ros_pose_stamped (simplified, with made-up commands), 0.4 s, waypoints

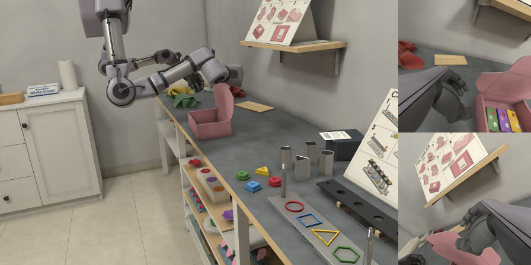R 447 -135 1083, -5 95 -30, 100 5 -1, 27, tips 15 26 124, 22 67 125, 5 68 125, -13 68 122, -33 69 110. L 365 218 972, 6 -75 -66, -92 -29 26, 35, tips 15 -23 125, 23 -74 126, 5 -72 126, -13 -71 122, -33 -70 109. Base. Camera 125 -1464 1318, 13 93 -33, 98 -16 -8
right_pose: {position: {x: 0.4475, y: -0.1351, z: 1.0827}, orientation: {x: -0.560, y: -0.581, z: -0.404, w: 0.431}}
right_gripper: {position: 0.0267}
right_thumb: {thumb_x: 0.0151, thumb_y: 0.0257, thumb_z: 0.1243}
right_index: {index_x: 0.0223, index_y: 0.0672, index_z: 0.1254}
right_middle: {middle_x: 0.0050, middle_y: 0.0676, middle_z: 0.1252}
right_ring: {ring_x: -0.0126, ring_y: 0.0678, ring_z: 0.1217}
right_little: {little_x: -0.0326, little_y: 0.0688, little_z: 0.1095}
left_pose: {position: {x: 0.3647, y: 0.2184, z: 0.9719}, orientation: {x: 0.764, y: -0.495, z: 0.250, w: 0.329}}
left_gripper: {position: 0.0347}
left_thumb: {thumb_x: 0.0152, thumb_y: -0.0234, thumb_z: 0.1245}
left_index: {index_x: 0.0230, index_y: -0.0745, index_z: 0.1258}
left_middle: {middle_x: 0.0050, middle_y: -0.0718, middle_z: 0.1256}
left_ring: {ring_x: -0.0129, ring_y: -0.0707, ring_z: 0.1216}
left_little: {little_x: -0.0328, little_y: -0.0698, little_z: 0.1093}
base: {forward: 0.0000, left: 0.0000, turn_left: 0.000}

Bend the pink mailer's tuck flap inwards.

right_pose: {position: {x: 0.4595, y: -0.1245, z: 1.0814}, orientation: {x: -0.561, y: -0.583, z: -0.404, w: 0.427}}
right_gripper: {position: 0.0264}
right_thumb: {thumb_x: 0.0150, thumb_y: 0.0263, thumb_z: 0.1243}
right_index: {index_x: 0.0228, index_y: 0.0678, index_z: 0.1254}
right_ring: {ring_x: -0.0131, ring_y: 0.0681, ring_z: 0.1218}
right_little: {little_x: -0.0324, little_y: 0.0692, little_z: 0.1095}
left_pose: {position: {x: 0.4378, y: 0.1514, z: 1.0822}, orientation: {x: 0.586, y: -0.557, z: 0.421, w: 0.411}}
left_gripper: {position: 0.0257}
left_thumb: {thumb_x: 0.0152, thumb_y: -0.0262, thumb_z: 0.1243}
left_index: {index_x: 0.0223, index_y: -0.0669, index_z: 0.1256}
left_middle: {middle_x: 0.0050, middle_y: -0.0673, middle_z: 0.1251}
left_ring: {ring_x: -0.0130, ring_y: -0.0679, ring_z: 0.1217}
left_little: {little_x: -0.0325, little_y: -0.0682, little_z: 0.1094}
base: {forward: 0.0001, left: 0.0000, turn_left: 0.000}
